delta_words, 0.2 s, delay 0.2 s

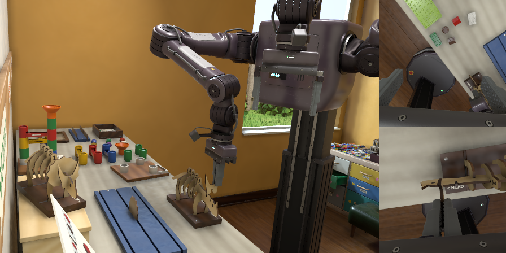R 110 369 951, 0 100 0, -40 0 92, 3. L 213 99 722, 1 100 0, -97 0 24, 110. Camera 512, 1 21 98, 100 -7 0

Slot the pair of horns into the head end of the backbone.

R right 1 down 8 near 1 ccw 3 close 3 L right 0
